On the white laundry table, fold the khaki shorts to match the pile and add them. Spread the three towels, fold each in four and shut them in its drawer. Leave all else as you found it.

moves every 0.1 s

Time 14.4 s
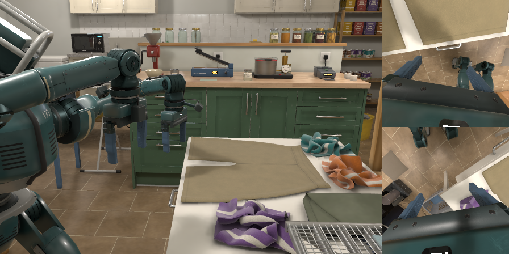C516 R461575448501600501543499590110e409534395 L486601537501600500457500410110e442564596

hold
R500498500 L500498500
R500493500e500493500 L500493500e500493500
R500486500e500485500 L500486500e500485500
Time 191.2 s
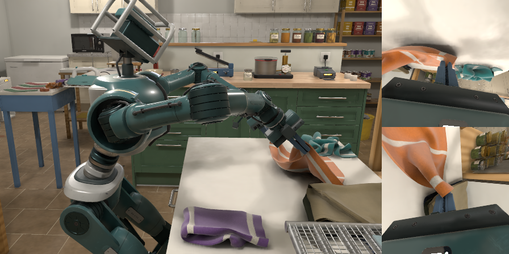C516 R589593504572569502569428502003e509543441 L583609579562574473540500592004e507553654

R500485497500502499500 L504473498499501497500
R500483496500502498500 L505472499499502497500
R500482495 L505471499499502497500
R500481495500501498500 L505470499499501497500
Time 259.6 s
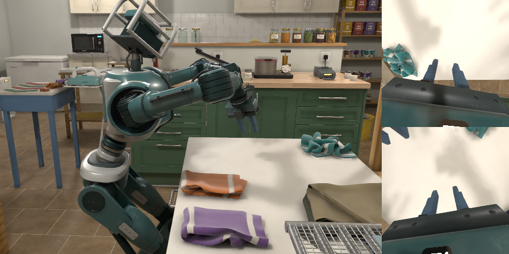C516 R558597567537590521582478448036e516540484 L559597607532594491423531556036e514552682

R523498500500515501503 L526497513510513495503
R523499501499516502500 L527498513510514495500e501495497
R524499501500516501500 L527499514509514495500e500494498
R525500502503514499500 L527500513508514495500e501499498
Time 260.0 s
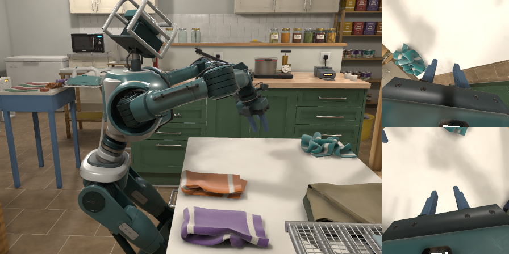C516 R567597568539591513570480431039e520539491 L569597612537593497437527573039e515551680

R527501503505512498500 L528500512508514496500
R529501505506511497500 L530501511508514496500
R530501506507511496500 L531502511507514496503
R531503507507512496503 L532503511507514496500
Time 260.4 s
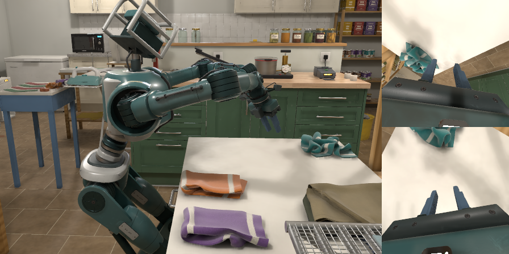C516 R581597570545588514553485417039e523542495 L584597618542591500459520589042e516552679

R533504508506512497500 L533504511508514496500
R534505508506511497500 L534505510508514495500
R535505508507511496500 L536505509507514495500
R535506509507511496500 L537506509507514496500e507503488
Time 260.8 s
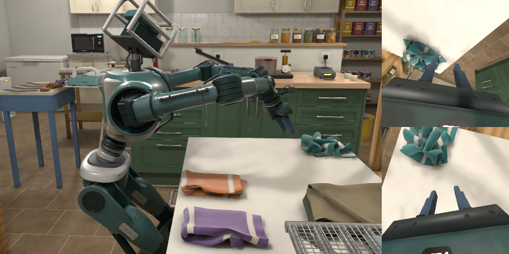C516 R597599573551585513537492408042e527546503 L600600622548588500480510597042e519554675

R537506510507511496500 L538506509507514496503
R538507510507512497500 L538507509507514495500
R536508509506511497503 L535507508507513495500
R522505506503506497500 L522504505504508497500
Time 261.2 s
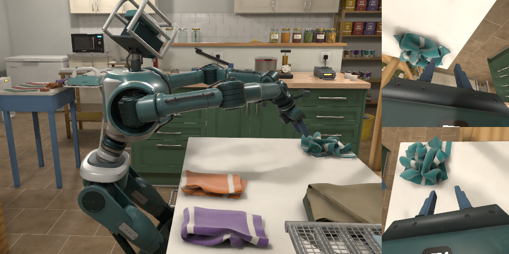C516 R611603577556582512522499403045e530552515 L614603626552585500498501600045e523557668

R507501502501502498500 L507501501
L500499499500500499500
hold
hold
hold
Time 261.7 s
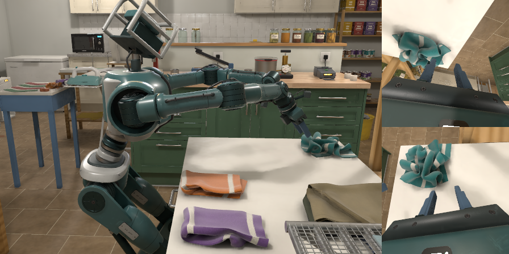C516 R613603577558581512521500402045e530553516 L616603626553585500500500600045e523558667

hold
hold
L500500499
hold
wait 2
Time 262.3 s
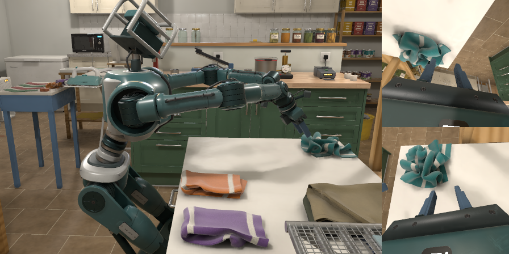C516 R613603577558581512521500402045e530553516 L616603626553585500500500600045e523558667

R506508502501499498494 L505509500500504498495
R511517503501498496489e502510504 L509517501499507495492
R513522503501498496500e502511506 L511521502499508494500
R513521502501498495495 L510520501499509493496
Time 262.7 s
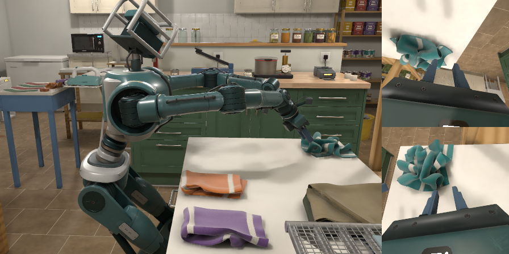C516 R617610579562577515523500403030e531557518 L620610626559581493511501599033e523562668

R513520502501497495500 L510521501499509493500
R513520503502497495495 L511520501499508494497
R513520503502498495500 L511520501499508494500
R511519502501498495500 L509518501499508494500
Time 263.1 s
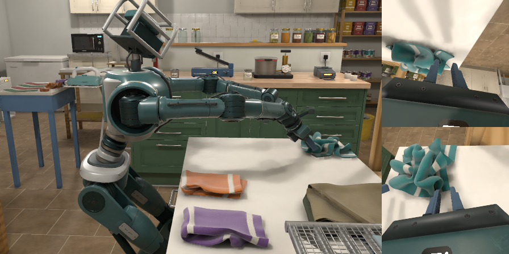C516 R623618580566573518526501403024e532564520 L624618627564575485522500598030e523569670

R507512501 L505512502
L502503500500501498500
hold
L500500500500500500500
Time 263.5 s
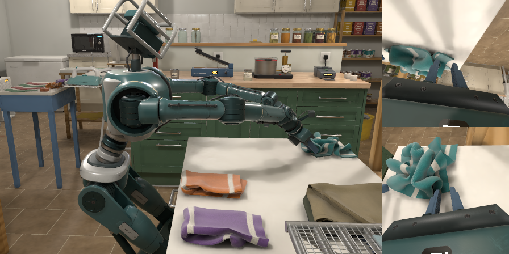C516 R624621580568571519527500404024e532566521 L625621627566573483526500597030e522572670

hold
hold
R502502499 L502502500
R505505499 L504505499
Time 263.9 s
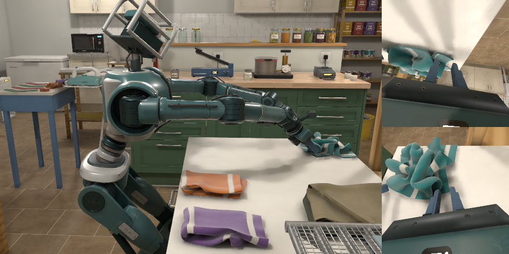C516 R625622579568571519527500404024e532566522 L626621627566573482526500597030e522572669

R505506500 L505506498
R504506499 L505506498
R504505499 L505505499
R505505500 L505505500
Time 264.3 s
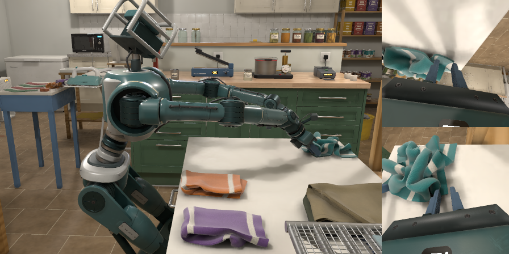C516 R627624579568571519527500404024e532569524 L628624627566573482526500597030e524574666

R505505501 L505505499
R504505502 L505505499
R504505503 L505505499
R503504504 L504505499
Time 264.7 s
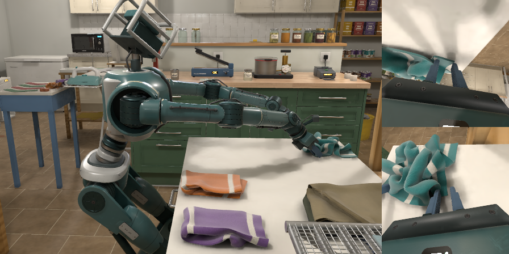C516 R629626580568571519527500404024e531571528 L630626626566573482526500597030e525575663

R502504503
R501504501500500500500
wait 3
R500504500
hold
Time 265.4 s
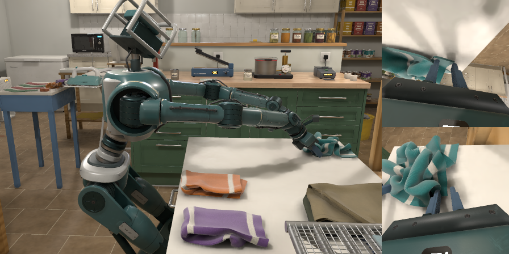C516 R629626581568570520527500404024e531572529 L631626626566573482526500597030e525576662

L501503500500500501494
R498502500
R496500500 L500503500500500500494
R495498499 L500503500
